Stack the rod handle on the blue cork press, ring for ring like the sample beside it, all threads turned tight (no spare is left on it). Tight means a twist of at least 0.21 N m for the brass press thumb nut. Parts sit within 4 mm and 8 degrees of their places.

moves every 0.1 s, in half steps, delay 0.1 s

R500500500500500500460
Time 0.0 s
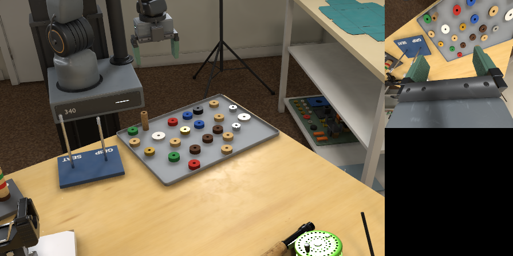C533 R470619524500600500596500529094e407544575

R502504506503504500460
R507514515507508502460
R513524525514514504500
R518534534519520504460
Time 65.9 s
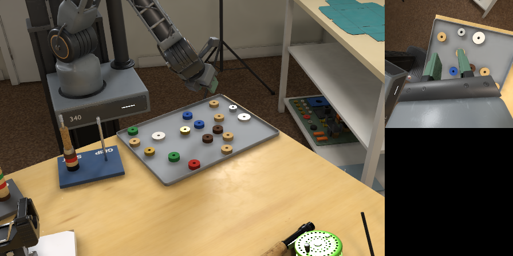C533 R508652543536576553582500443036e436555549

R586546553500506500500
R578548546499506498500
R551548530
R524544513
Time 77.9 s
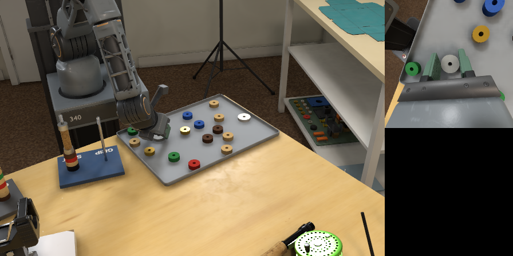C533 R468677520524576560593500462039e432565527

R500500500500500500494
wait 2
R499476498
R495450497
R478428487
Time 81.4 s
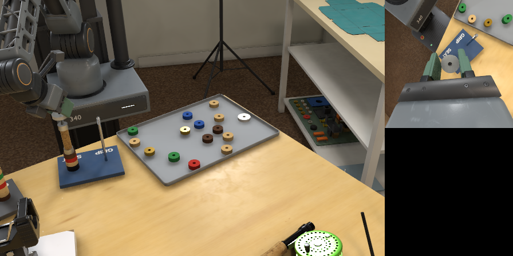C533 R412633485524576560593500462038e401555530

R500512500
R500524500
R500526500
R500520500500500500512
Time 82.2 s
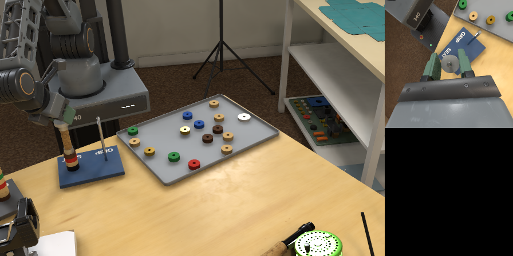C533 R412638485524576560593500462041e401557528

hold
hold
hold
R501476502500498500500
R508454504498490501494
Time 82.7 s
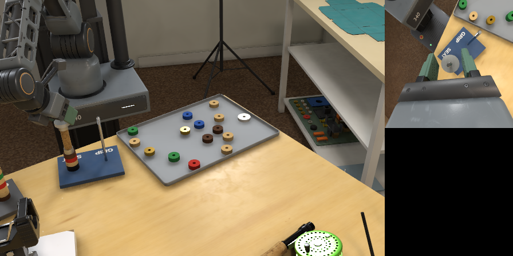C533 R412638485524576560593500462050e401557528

R532448513496468501500
R555456522490444501500
R570474524483428501500
R576492525476422499500
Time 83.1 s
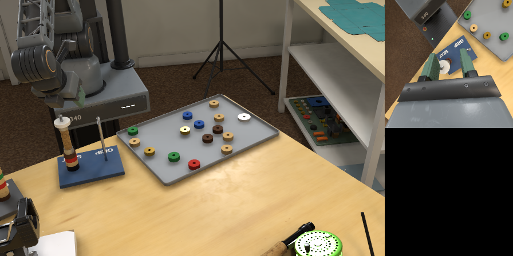C533 R420628488505580560600500492044e405553533

R579502522472422495500
R579504522468422490500
R581512521471422485500
R583522521477422482500
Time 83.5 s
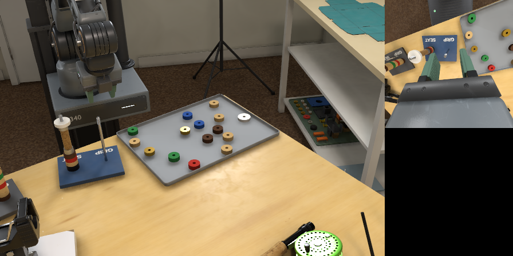C533 R437628493479591536587500549044e414549544

R583532521484422484500
R585540523491422489500
R583546524497422497500
R582550522502422506500
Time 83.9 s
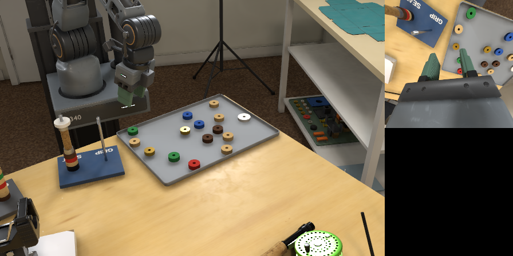C533 R456636497474596512544501590044e419548549

R582548522503422516500
R582548522502422524500
R581546521497422531500
R579546519492422531500
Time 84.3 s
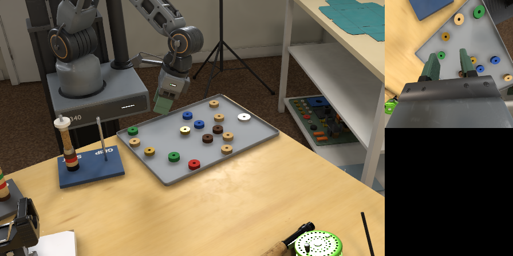C533 R474646502458590494486500599044e434554548

R582546520488422529500
R585546520485424523500
R584548518486426514500
R577550516491434508500
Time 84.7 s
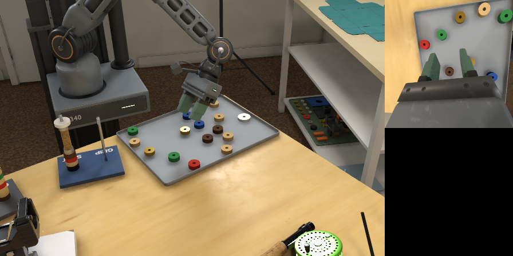C533 R492656507454579459433500574044e451564552

R550548510495456504500
R523544502497480500500
R504526499
hold
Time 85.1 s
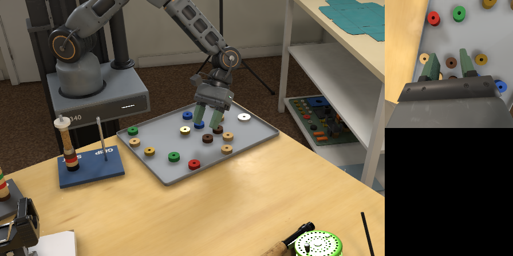C533 R501666509465576445415500553044e458570555

R500500500
hold
R500504500
R500522500
R501542502
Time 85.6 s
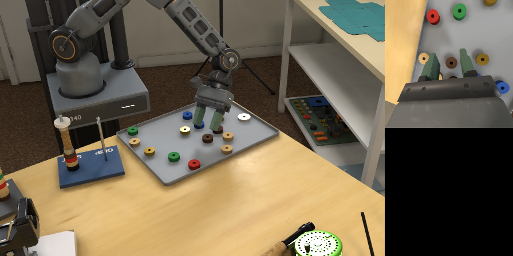C533 R501668509466576445415500553044e459571555

R501546502
R501538502
R500522500
hold
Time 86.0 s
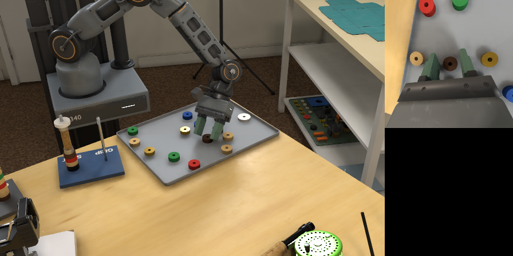C533 R502676509465576445416500554044e463576554

hold
R500498500500500500494
hold
R500500500
hold
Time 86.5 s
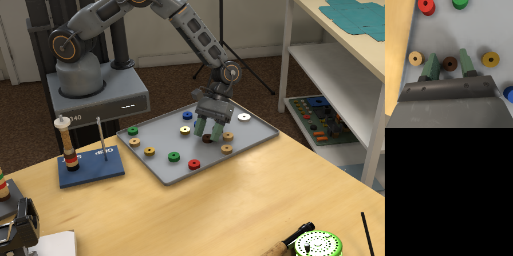C533 R502677509465576445416500553043e463577554

R500500500500500500494
hold
R500500500500500500494
hold
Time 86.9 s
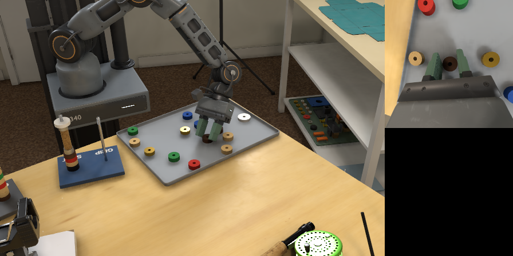C533 R502677509465576445416500553030e463577554

R499500498500500500494
hold
R500500500500500500494
hold
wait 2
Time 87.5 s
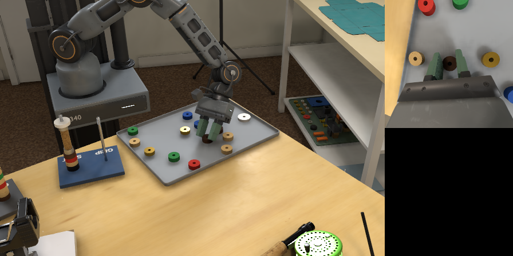C533 R502677509465576445415500553029e463577554

R494480500
R486460496
R463446490
R438444482
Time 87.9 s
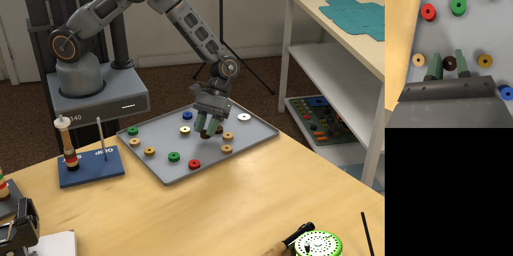C533 R499671508466576445415500553029e461573554

R421446478
R417450476
R414452476
R414452476
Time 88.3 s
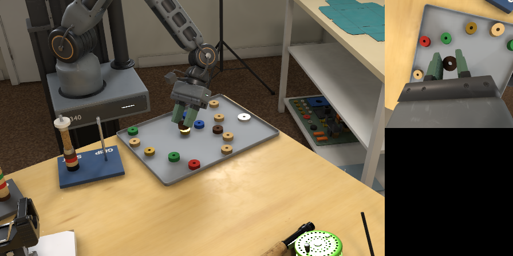C533 R483660504466576445415500553029e448561554

R414452476
R414452476
R413452477
R413452477
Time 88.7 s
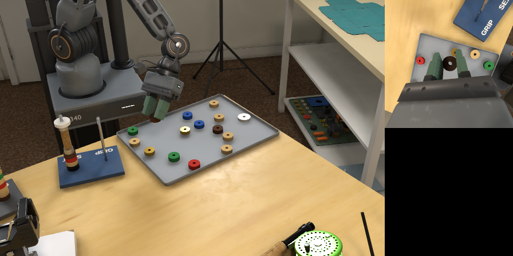C533 R464649499466576445415500553029e432551556

R414452476
R414452476
R417454476
R424460478
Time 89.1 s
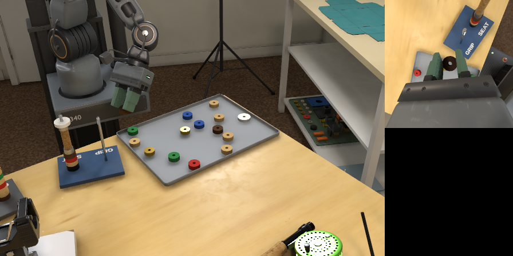C533 R445639494466576445415500553029e415545561

R447482484
R471504490
R489510496
hold
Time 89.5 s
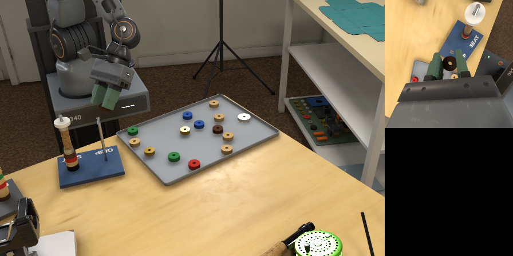C533 R435636491466576445415500553029e408543566

R500500500
hold
R497500497
R490498488
R482500479
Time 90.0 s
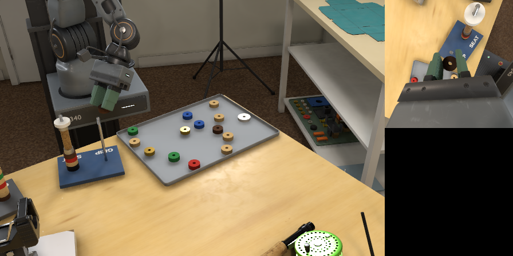C533 R435636491466576445415500553029e408543565

R482504479
R486506483
R492504491
hold
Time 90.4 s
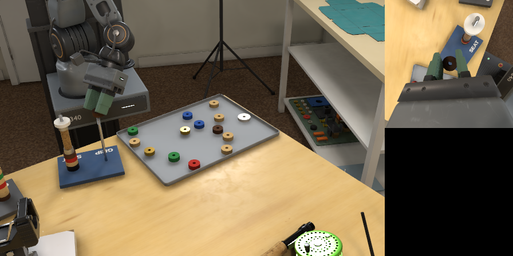C533 R431637486466576445415500553029e408543564

R500500500
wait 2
R500502500
R500506500
R500510500
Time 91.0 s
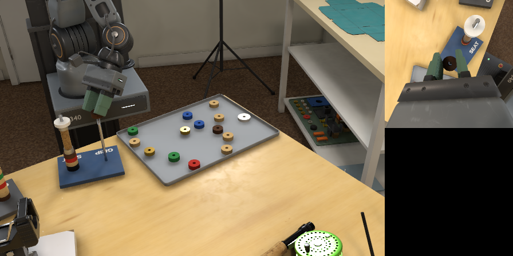C533 R431638486466576445415500553029e408543564

R500510500
R500510500
R500510500
hold
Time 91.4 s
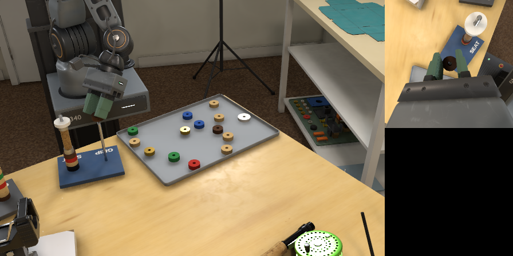C533 R431640486466576445415500553029e409544562

hold
hold
R500520500
R500544500
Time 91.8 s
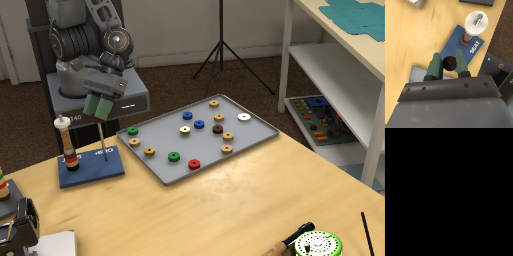C533 R431641486466576445415500553029e410544562

R500566497
R502578499
R502586499
R502584499
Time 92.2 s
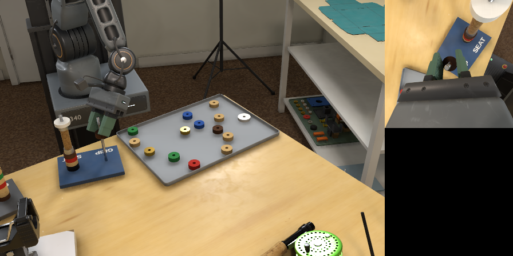C533 R431656486465576445416500554029e417547553

R502576499
R502564499
R502546499
R502530499500500500513
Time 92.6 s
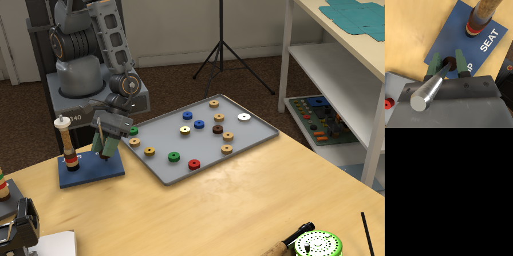C533 R431671486465576446416500554029e427554541

R502516499
hold
hold
hold
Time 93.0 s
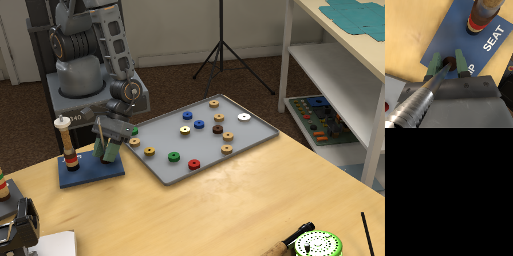C533 R431674486465576446416500554029e429557537

hold
hold
hold
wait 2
R498478501
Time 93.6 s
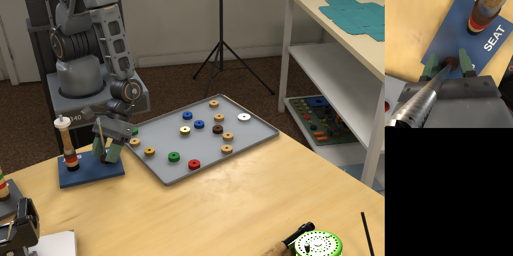C533 R431674486465576446416500553042e429557537

R498456501
R498430501
R500412500
R498402501
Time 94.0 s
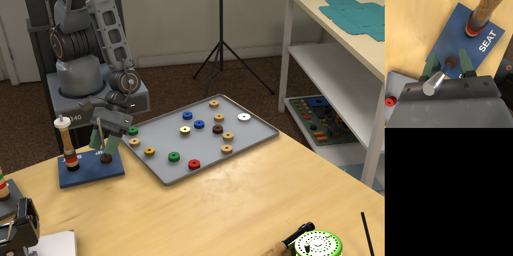C533 R431665486465576445415500553042e424552544

R500402503
R510414515500506500500
R523438530500514500500
R535492544500522500500
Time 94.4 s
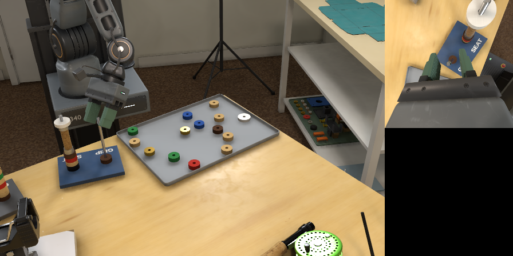C533 R432645487465576446416500555042e412544559

R541542555501526502500
R545568559501526502500
R545572559500526500500
R540570553500524500500
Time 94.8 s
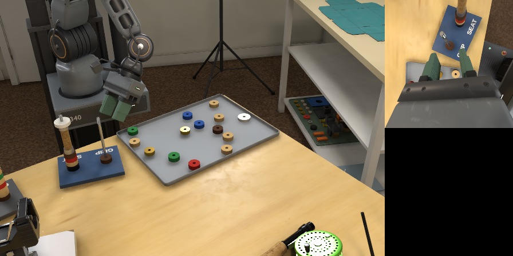C533 R440649498456576453427500568042e420546557

R533568545500520500500
R520558527502514499500
R508544512502506499500
R503524503
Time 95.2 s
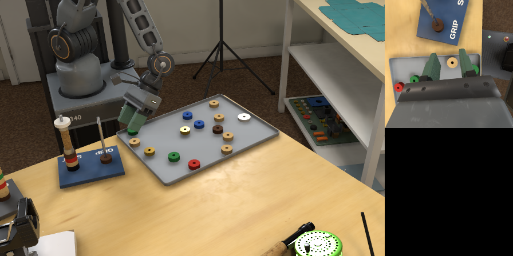C533 R447664508449576460438500579042e435553552

hold
hold
hold
R499522498
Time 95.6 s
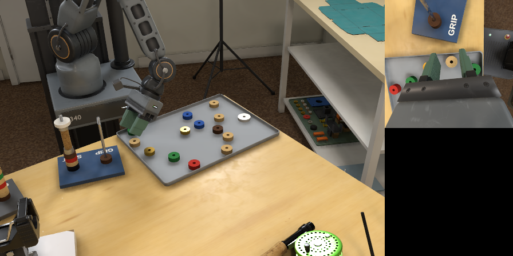C533 R447667508449576461439500579042e437555551

R499544498
R499550498
R500540500
R498522501
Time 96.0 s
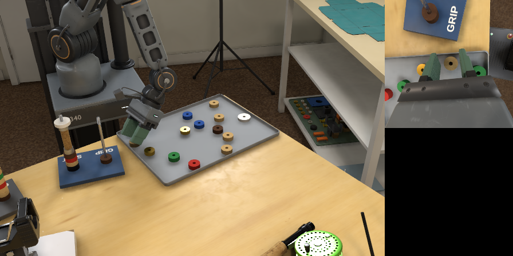C533 R447675508449576461439500579042e442559547

hold
hold
R500500500500500500494
hold
hold
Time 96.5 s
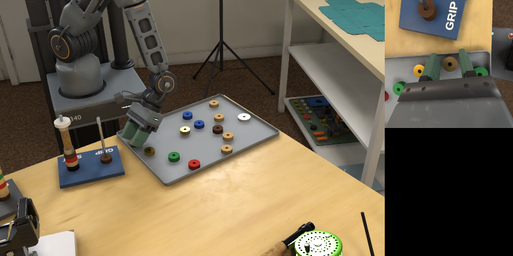C533 R447677508449576461439500579042e444561546

hold
hold
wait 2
R500498500500500500494
hold
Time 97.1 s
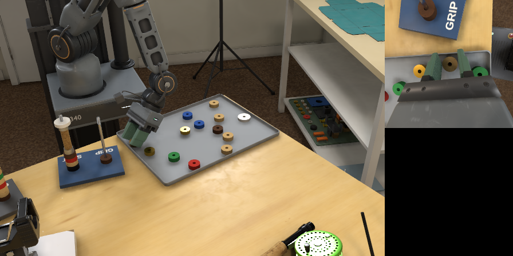C533 R447677508449576461439500579036e444561546

R500500500500500500494
hold
R500500500500500500494
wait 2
R499478498
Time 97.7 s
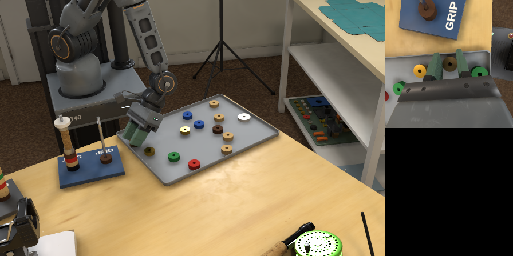C533 R447677508449576461439500579030e444561546

R495450494500498500500
R486424483500492500500
R480408473500488500500
R475402464500486500500
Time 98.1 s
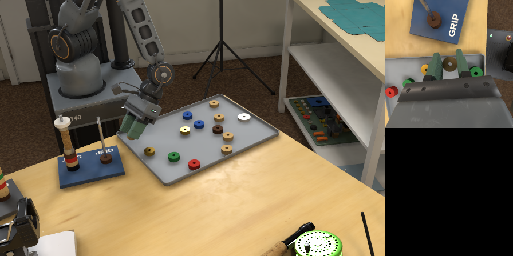C533 R446667507450576459436500577030e436554550

R471400462498484501500
R468402459498482501500
R464408454498480501500
R459426443500476500500
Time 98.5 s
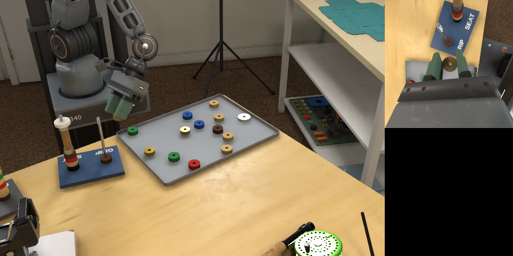C533 R440646498456577453427500569030e417545559

R457450437500472500500
R468486453498478501500
R482516476498488501500
R494518490
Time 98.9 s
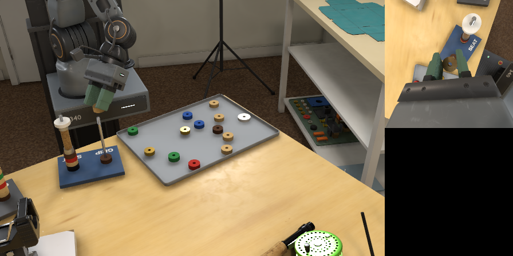C533 R431635487465577446417500555030e407543565

hold
hold
hold
R500502500
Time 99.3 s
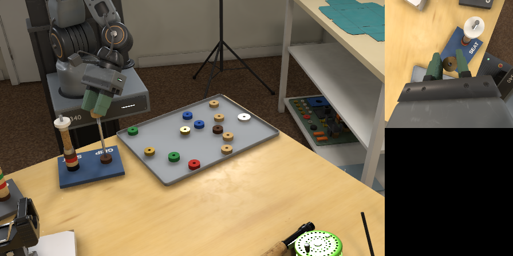C533 R431637486466576445415500553030e408543564

R500504500
R500508500
R500510500
R500510500
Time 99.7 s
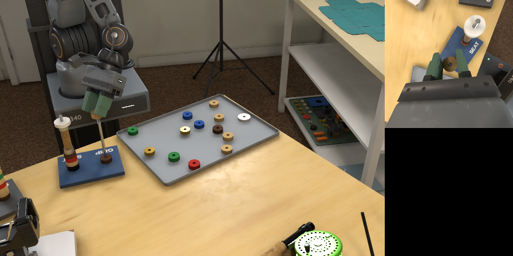C533 R431638486466576445416500554030e408543563

R500510500
R500510500
hold
hold
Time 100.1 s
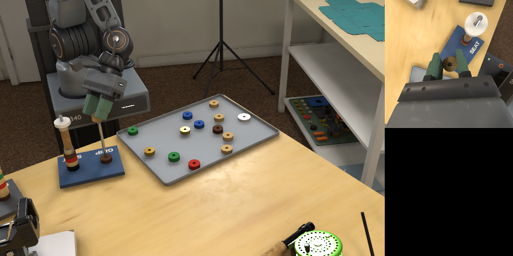C533 R431640486466576445416500553030e409544562

hold
R500526500
R500556500
R500580497
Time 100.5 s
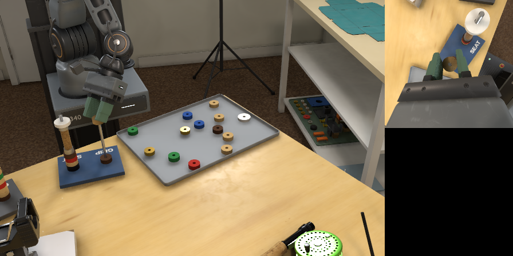C533 R431644486466576446416500554030e411544560

R502592499
R500594500
R502584499
R500562500499498498500
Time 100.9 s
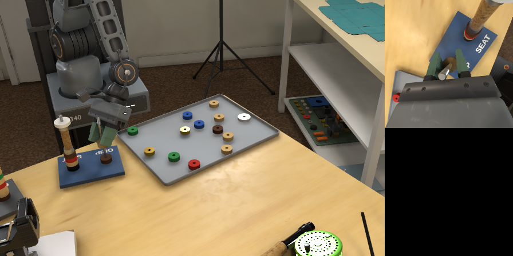C533 R431663486465576446416499554029e421550547

R500540500499498498513
R501518502
hold
hold
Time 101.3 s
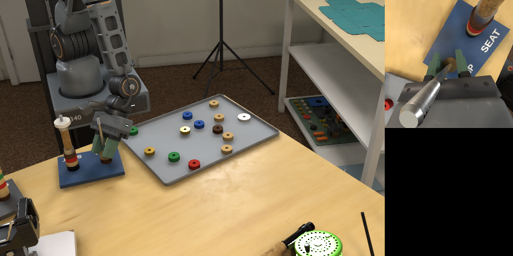C533 R431671486466576445415500553031e427555540

hold
hold
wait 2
R500476500
R500450500
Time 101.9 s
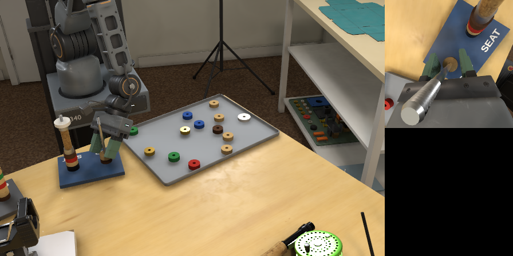C533 R431670486466576445415500553042e427555540

R498420501
R500402500
R503392500
R511394504
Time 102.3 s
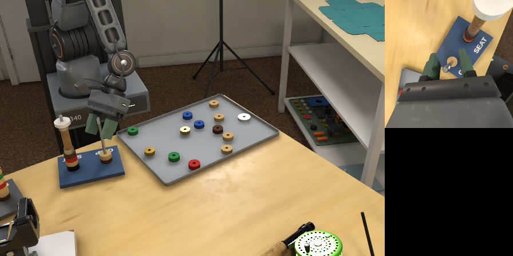C533 R431652486466576445415501553042e417547552

R539412512501496502500
R569436520501492502500
R594466525500490500500
R604490527500488500500
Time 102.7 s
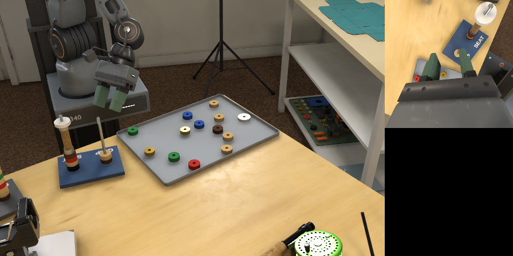C533 R442635489468576444413500550042e410544564

R608508529500488500500
R607518530500488500500
R605528529500486500500
R604538527500486500500
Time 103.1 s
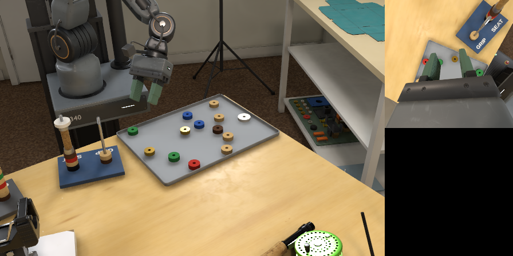C533 R465636495473576441409500542042e419546561

R601546527500488500500
R600550528500488500500
R600550528499488498500
R599550527500488497500
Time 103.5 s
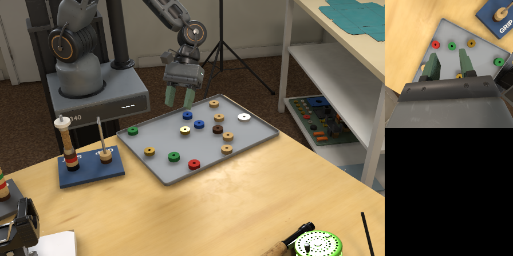C533 R486646501478576439406499533042e435552558

R599552527502488499500
R599552527500488500500
R594554525500488500500
R582554522499490498500
